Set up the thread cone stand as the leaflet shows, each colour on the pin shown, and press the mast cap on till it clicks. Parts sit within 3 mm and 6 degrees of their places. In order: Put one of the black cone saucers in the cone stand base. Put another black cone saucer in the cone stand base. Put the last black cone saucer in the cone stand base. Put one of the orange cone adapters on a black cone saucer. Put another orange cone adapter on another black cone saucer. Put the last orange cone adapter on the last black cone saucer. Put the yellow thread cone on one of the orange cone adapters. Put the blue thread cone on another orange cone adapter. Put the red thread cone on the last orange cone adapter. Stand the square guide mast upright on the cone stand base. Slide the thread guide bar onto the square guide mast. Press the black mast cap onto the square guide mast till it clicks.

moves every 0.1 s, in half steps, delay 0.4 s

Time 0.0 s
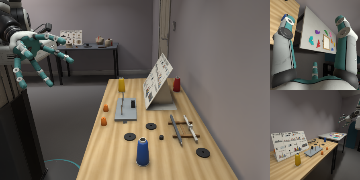C523 R431543397574550455451495413158t500410647i585472647m553573647r447573647l415472647e363428479

hold
R505508505504498501500t500504500i496501500m498497500r502497500l504501500
R517522513513492502500t500507500i493502500m496494500r504494500l507502500
R528538521521488504500t500510500i491503500m494492500r506492500l509503500
R536550528528484507500t500510500i490503500m494491500r506491500l510503500
R541556531530482508500t500509500i490503500m494491500r506491500l510503500
R541558533531480510500t500506500i490504500m494491500r506491500l510504500
R543560534529480515500t500505500i490504500m493491500r507491500l510504500
R544560536528480517500t500505500i490504500m493491500r507491500l510504500
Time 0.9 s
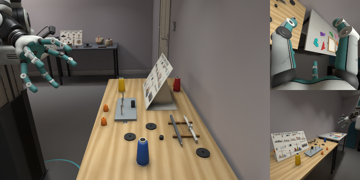C523 R435549401576556466456504410146t500419647i577475647m548566647r452566647l423475647e365429475

R546562536524480520500t500507500i490503500m493491500r507491500l510503500
R546564536523480522500t500508500i489503500m493491500r507491500l511503500
R548564538519480523500t500508500i489503500m493491500r507491500l511503500
R548564540517480525500t500508500i489503500m493491500r507491500l511503500
R551566541514480528500t500509500i489504500m494491500r506491500l511504500
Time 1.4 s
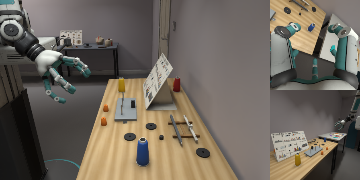C523 R447566411571571497471525408117t500429647i562480647m538552647r462552647l438480647e375435461

R551568541508478529500t500509500i495502500m497496500r503496500l505502500
R551570545504478530500t500509500i495502500m498496500r502496500l505502500
R553572545500480531500t500509500
R554574547493482530500t500505500
R554574549489482529500m499499499r501499499
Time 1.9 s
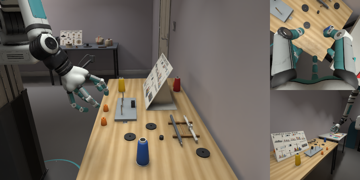C523 R460585422550584521481534408088t500442647i547485647m529540647r471540647l453485647e391446452

R556574550485482527500t500504499i494502499m496495499r504495499l506502499
R556576550480482524500t500503500i500500499m499500500r501500500l500500499
R555576551477484521500t500502500i501500500m500501500r500501500l499500500
R555576551475484517500
R549574546476486513500
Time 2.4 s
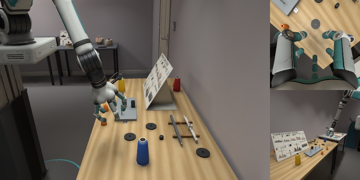C523 R475606434520595524490526404077t500451647i544486647m527537647r473537647l456486647e412461452

R540572539479490506500
R525558526484494503500
R510538512
R500520502
R496506499500500498500
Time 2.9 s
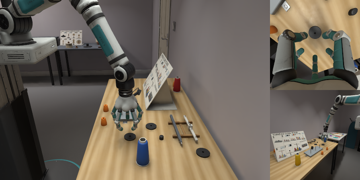C523 R489628446500600505502505400075t500454647i544486647m527537646r473537646l456486647e432480464

hold
hold
hold
hold
hold
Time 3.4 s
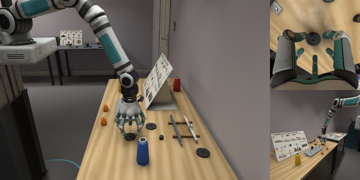C523 R491635448500600500504500400075t500454647i544486647m527537646r473537646l456486647e436489467

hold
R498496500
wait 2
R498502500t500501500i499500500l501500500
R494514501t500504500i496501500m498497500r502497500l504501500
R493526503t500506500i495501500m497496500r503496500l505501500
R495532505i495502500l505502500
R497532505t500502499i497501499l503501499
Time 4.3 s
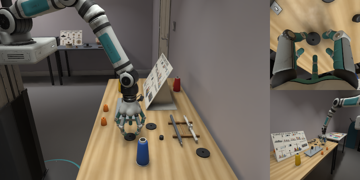C523 R491635449500600500504500400075t500454647i544486647m527537646r473537646l456486647e436488467

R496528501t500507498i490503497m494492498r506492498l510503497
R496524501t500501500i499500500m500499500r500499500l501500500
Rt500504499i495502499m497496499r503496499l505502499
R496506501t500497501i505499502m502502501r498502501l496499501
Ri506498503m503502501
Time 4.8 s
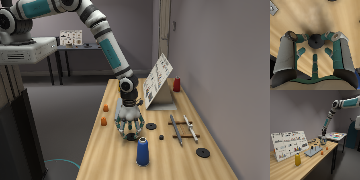C523 R491642449500600500504500400066t500460647i539488647m524533646r476533646l461488647e438493467

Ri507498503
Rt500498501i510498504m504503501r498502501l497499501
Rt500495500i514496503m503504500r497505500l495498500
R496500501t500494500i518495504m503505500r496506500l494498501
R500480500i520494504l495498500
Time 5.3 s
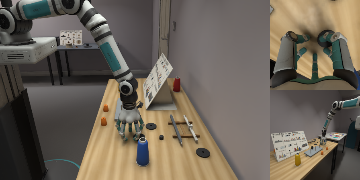C523 R491644449501600500504500400060t500461646i533489644m521531646r478531646l464489646e438496467

R508460498i517495503
R530452496i503499500
R550458496i494502499
R546476497i492502498
R530494498i494502499
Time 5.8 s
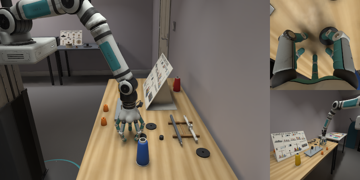C523 R491643449501600500504500400074t500455647i546485648m526536647r474536647l458486647e438494467

R514500497
hold
hold
hold
R505512503t500502500i498501500m499498500r501498500l502501500
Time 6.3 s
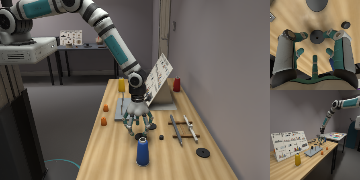C523 R501635448500600500504500400076t500454647i545485647m527537647r473537647l456486647e438494469

R509526504t500505500i495502500m497496500r503496500l505502500
R509534504t500505500i495502500
R507532503t500504500i495501500m497496500r503496500l505501500
R500530502t500505499i492502498m496494498r504494498l507502498
R498524500t500501500i498500500m499499500r501499500l501500500
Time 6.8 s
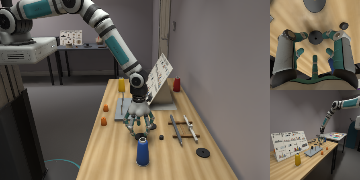C523 R502636448500600500504500400075t500454647i544486647m527537647r473537647l457486647e439496469

hold
R498502498m501501501r499501501
hold
R498498500
Rt500502500i498501500m499498500r501499500l501501500
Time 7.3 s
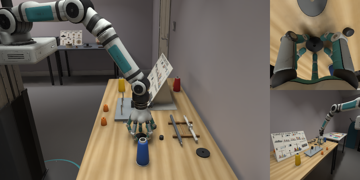C523 R504645449500600500504500400060t500462646i536488646m522531646r478531646l464488646e440504469

Rt500505500i495502500m497496500r503496500l504502500
Rm497496500
Rt500505500i495502500m497496500r503496500l504501500
Rt500505500i495502500m497496500r503496500l504501500
Rt500500499i499500500m497496500r500500499l505501500
Rt500502499i497501499m499498499r502498499l501500499
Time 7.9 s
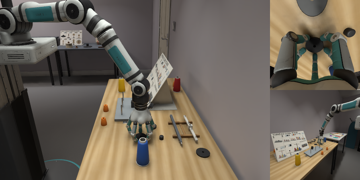C523 R504645449500600500504500400057t500463647i535489647m522530647r478530647l464489646e440505469

Rt500505498i493502497m496494497r505494497l506502498
Rt500509497i488504495m493491495r507490496l510503496
Rt500510497i486504495m492489495r508489496l512504496
R498496500t500506498i492502497m495493497r505493497l507502497
R498480509m497496498r504494498l506502498
R496464521t500502500i494502498m497496499r503495498l506502498
R496454554500500502500t500503499i493503497m496495498r504494498l507503498
R492458585t500504499i492503497m495494497r505493497l508503497
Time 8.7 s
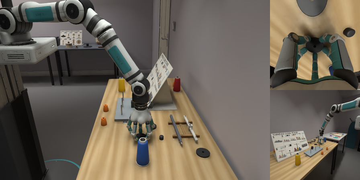C523 R504645449500600500504500400048t500467646i530491646m518525646r481527646l468490646e440504469

R487462604500498502500t500505498i490504496m495493496r506492496l509503496
R486464607500498502500
R483466605501498504500
R479468604
R475468603500498502500
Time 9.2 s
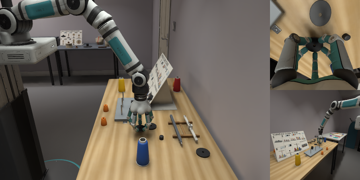C523 R503637460499600500504500400042t500471645i528491646m517523645r482525646l470490646e440495475

R473466601
R471466601500498500500
R468468600500496500500
R464468599
R462468597502498500500
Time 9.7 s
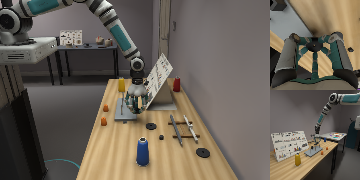C523 R499628489497600500506500400042t500471645i528490646m517522645r482525645l470490646e439483491

R460468597502496500500
R457468596502496500500
R453468593502496498500
R452474589
R459504573502498498500
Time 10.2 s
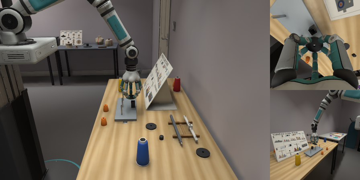C523 R490620516498600499508499400042t500471645i528490646m517522645r482525645l470490646e434473507

R469536553
R481542526
R493530507
R498514498
hold
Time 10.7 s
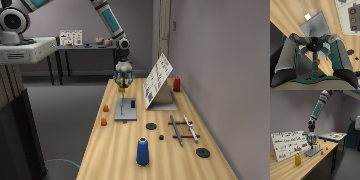C523 R479614541500600499511499401042t500471645i528490646m517522645r482525645l470490646e426467521

hold
R500502498
R502510498
R502518498
R500526498
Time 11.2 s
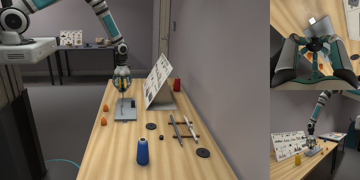C523 R477622545500600500511500401042t500471645i528490646m517522645r482525645l470490646e428471525

R498540498
R498552498
R498554498
R500548498
R498534498
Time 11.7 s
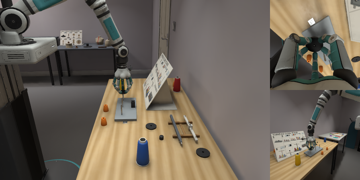C523 R477627545500600500511500401042t500471645i528490646m517522645r482525645l470490646e430475525

R498518498
R498508498
hold
hold
R500498498t500503498i493503496m496495497r504494497l507503497
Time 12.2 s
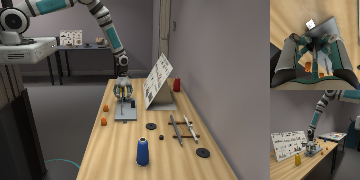C523 R477639545500600500511500401042t500471645i528491646m517522645r482525645l470490646e434485527

R500494498t500495500i502500499m502503499r499501499l499500499
R498474498t500486501i512496501m508512501r493509501l490497501
R498452498t500483502i516495501m510515502r491512501l486496501
R499436496
R502430489
R512430475500498502500l497499500
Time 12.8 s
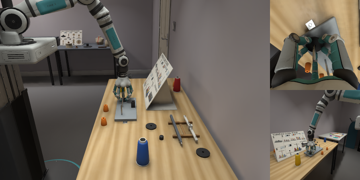C523 R477639545500600500511500401044t500469645i528491645m517523644r482525645l470490645e434486527

R520438457499498504500
R535462436
R545488418499498504500
R552506409
R551514407500498502500
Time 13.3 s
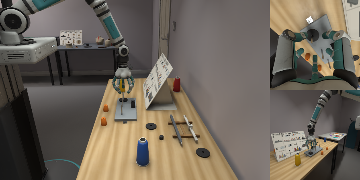C523 R479622542499600500512500401075t500454647i544486646m527537647r474536646l456486646e430473523

R549516407500496502500
R549516407
R550514409500496500500
R550514409500494500500
R549516407500494498500
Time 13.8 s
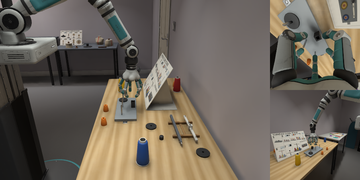C523 R492621519496600500514501401075t500454647i544486646m527537647r473537646l456486646e434475510

R551516407499494496500
R549516407501494496500
R550516409501494494500
R543522418499494494500
R534528434499492494500
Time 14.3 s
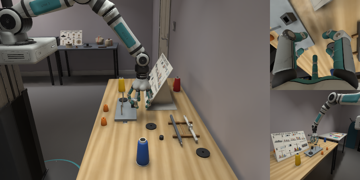C523 R506626494496600500519501402075t500454647i544486646m527537647r473537646l456486646e440486496

R519530462
R507524484
R500512498
hold
hold
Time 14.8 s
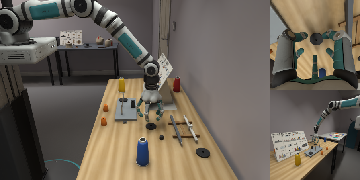C523 R517633473500600501525501403075t500454647i544486646m527537647r473537646l456486646e443499484

hold
R498512498t500502500i499500500m499498500r501499500l501500500
R498526498t500505500i496501500m497496500r502497500l504501500
R498534498t500505500
R498532500t500505500i496501500m497496500r502497500l504501500
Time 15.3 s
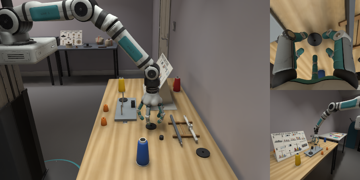C523 R518635472500600500525500403075t500454647i544486646m527537647r473537646l456486646e443503483

R496528501t500501500i499500500m500499500r500500501l501500500
R498520500t500504499i495502499m497495499r503496499l505502499
R498510498t500501500i500500501m499499500r500499500l501500500
Ri500501500r501499500
Ri500500501r500500501l500500501
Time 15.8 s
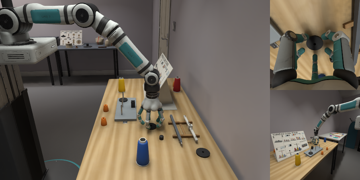C523 R518643472500600500525500403066t500459647i540487646m524533647r476534646l460487646e444509482

R498498500
Rt500502500m499499500r501499500
Rt500505500i496501500m497496500r503496500l504502500
Rt500505500i495502500r503496500l505502500
Rt500505500i495502500m497496500r503496500l505502500
Rt500505500i495502500m497496500r503496500l505502500
Rt500505500i495502500m497496500r503496500l505502500
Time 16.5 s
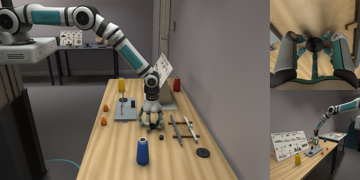C523 R518645472500600500525500403061t500462647i538488647m522531646r477532647l462487647e444512482

Rt500500499i495502500m500500499r500499500l501500500
Rt500503498i496501498m498496498r503496498l505501498
Rt500507497i492502496m495492496r506492496l509503496
Rl510503496
R498496500m495494498
R495482505m497496499
R490464514i494503498m496495498r504494498l507503498
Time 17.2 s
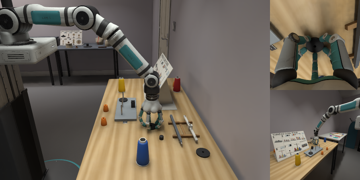C523 R518645472500600500525500403052t500467646i532490647m520527646r480528647l467489647e444512483

R475452541500500502500t500503499i493503497m495494497r504494497l508503497
R458452567500498502500t500504499i491504497m494493497r505493497l510504497
R448456581t500505498m494492496r506492496l510504496
R444460582500498502500
R440462579500496502500
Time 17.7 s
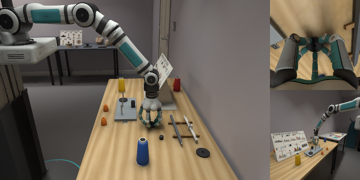C523 R517641474500600500525500403042t500472645i529490645m518523645r483524645l470490646e444507483

R437462577500496502500
R433462574500496502500
R430462572
R428462569500496500500
R427464565
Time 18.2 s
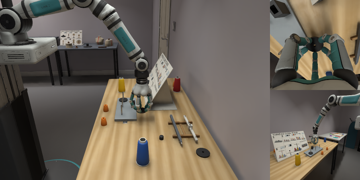C523 R504630494499600500527500404042t500472645i529490646m518523646r483524646l471490646e441487495

R431474556502496500500
R440488546502496500500
R463504528502496500500
R483516509
R496514499500500500500
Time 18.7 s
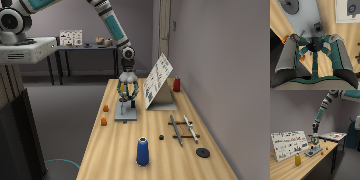C523 R486620514499600499530500405042t500472645i529490646m518523646r483524646l471490646e433471506

hold
hold
hold
hold
hold
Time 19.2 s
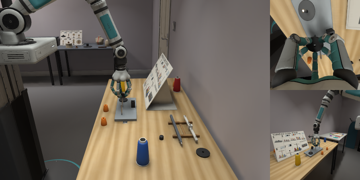C523 R477622521500600500533500405042t500472645i529490646m518523646r483524646l471490646e430468511

R499498496
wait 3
R498504498
R498510498
R500518500
R500526498
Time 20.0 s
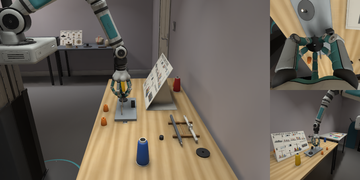C523 R477621521500600500533500405042t500472645i529490646m518523646r483524646l471490646e430468511

R498540498
R498550498
R498554498r505492496
R498548498
R498534498
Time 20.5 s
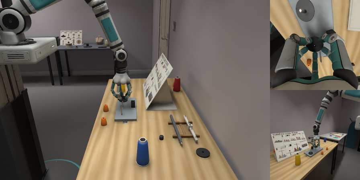C523 R477627521500600500533500405042t500472645i529490646m518523646r483524646l471490646e432472511

R498520498
R498508498
hold
hold
Rt500503499i492503497m495494497r504493497l508504497
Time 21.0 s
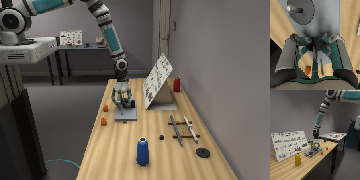C523 R477639521500600500533500405042t500472645i529490646m518523646r483524646l471490646e437482512

R498494498t500497500i499501499m499500499r500499499l502501499
R497474496t500490501i507498500m504506500r495506500l494499500
R493452495t500488502i509497501m506509501r494508501l491498501
R480436494i510497501l491498501
R468428492i505498501
R457430490
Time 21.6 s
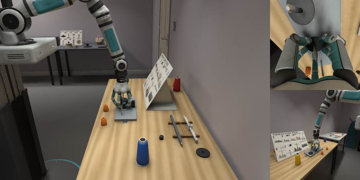C523 R477639521500600500533500405042t500471645i529490646m518524645r483524645l471489646e437483512

R451440487
R459460489
R474476493
R487488496
hold
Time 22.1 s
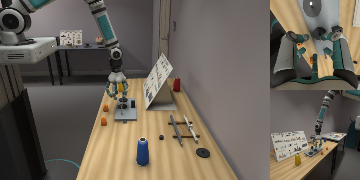C523 R470622520501600500533500405063t500460647i538487647m523532646r477532646l462488647e430467511

hold
hold
B502499500
B508496500
B517492500
B526488500
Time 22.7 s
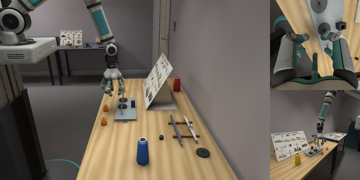C523 R465617519500600500533500405063t500460647i538487647m523532646r477532646l462488647e425461510

B533485500
B539482499
R500500498 B544480499
B547479500
B547478500
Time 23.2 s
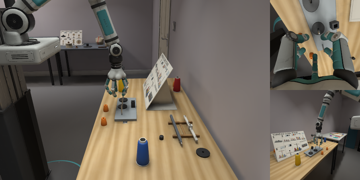C523 R473617515500600500533500405063t500460647i538487647m523532646r477532646l462488647e432461507

B546479500
B544480500
B540482499
B534484499
B526488500
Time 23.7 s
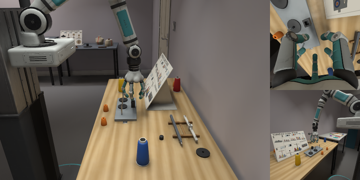C523 R499618504500600500532500405063t500460647i538487647m523532646r477532646l462488647e456461497

B518492500
B509496500
hold
hold
hold
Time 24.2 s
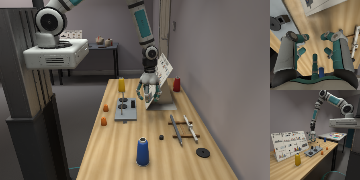C523 R517618496500600500532500405063t500460647i538487647m523532646r477532646l462488647e476461489

hold
hold
hold
hold
R512502477500500502500t500498500i501500500m501501500r499502500l499500500
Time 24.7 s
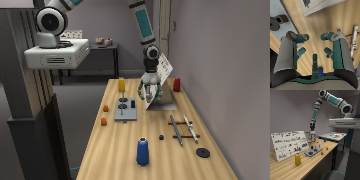C523 R518617496500600500532500405063t500460647i538487647m523532646r477532646l462488647e479461488

R530506455500498502500t500495500i505499500m503504500r497504500l496499500
R544510434501496504500t500494500i506499500m504505500r496505500l495498500
R552510421499494504500i505499500m503504500
R557512414499494504500
R557512414501494504500
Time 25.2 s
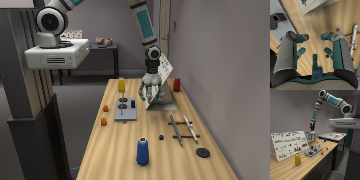C523 R520618493499600500532500405065t500459647i538487647m524533646r476533646l461488647e479462486

R555512416500492502500
R557512416500490500500
R557512414500490500500
R557512414502490500500
R555512416502488498500
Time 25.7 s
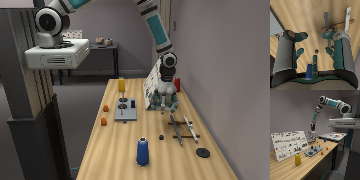C523 R535622472495600500538502407076t500454647i544486647m527537647r473537646l457486647e486470473

R555512416500488498500
R557512416500488498500
R557512416499486496500
R555512416499484494500
R553514418499484494500
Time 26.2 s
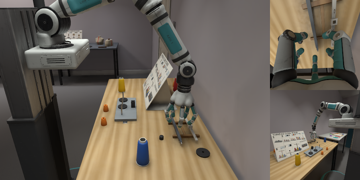C523 R551625449495600501547504412076t500454647i544486647m527537647r473537646l457486647e491481460

R547520428499488494500
R538526442499490494500
R522526465
R508522488499496496500
R500512500
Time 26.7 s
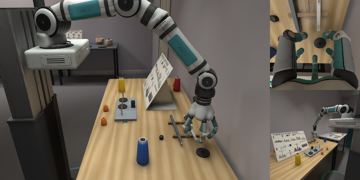C523 R566630426497600501559502419076t500454647i544486647m527537647r473537646l457486647e493498449

hold
hold
hold
hold
hold
